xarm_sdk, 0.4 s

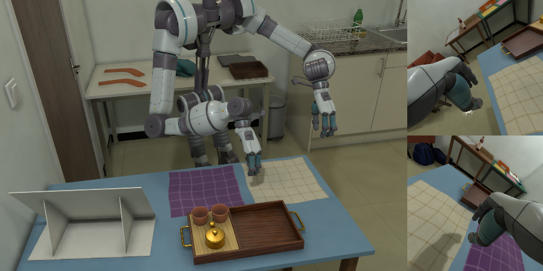R 589 -238 106, 0 0 -100, 89 -46 0, 38, tips 21 29 153, 29 87 155, 6 88 155. L 695 52 219, 0 0 -100, -93 38 1, 43, tips 22 -26 153, 30 -89 155, 6 -89 154. Base. Camera 1432 -1080 944, -70 51 -50, 60 80 -4
right.set_servo_cartesian([589.2, -237.7, 106.2, -179.9, 0.3, 62.4])
right.set_gripper_position(275)
right.move_thumb(21.5, 28.6, 153.0)
right.move_index(29.5, 87.3, 154.6)
right.move_middle(5.6, 87.7, 154.7)
left.set_servo_cartesian([694.6, 51.5, 219.5, 179.7, 0.1, -112.3])
left.set_gripper_position(307)
left.move_thumb(21.5, -25.7, 153.3)
left.move_index(29.6, -89.0, 154.9)
left.move_middle(6.0, -89.4, 154.5)
base.move(0.0, 0.0, 0.0)

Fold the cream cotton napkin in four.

right.set_servo_cartesian([577.5, -205.3, 103.8, -179.4, 0.4, 59.2])
right.set_gripper_position(284)
right.move_thumb(21.3, 27.7, 153.0)
right.move_index(29.4, 87.9, 154.7)
right.move_middle(5.6, 87.9, 154.8)
left.set_servo_cartesian([696.2, 8.6, 128.8, 179.9, -0.1, -119.0])
left.set_gripper_position(276)
left.move_thumb(21.5, -27.4, 153.2)
left.move_index(29.6, -86.7, 154.8)
left.move_middle(5.9, -87.6, 154.5)
base.move(-0.1, 0.0, 0.0)
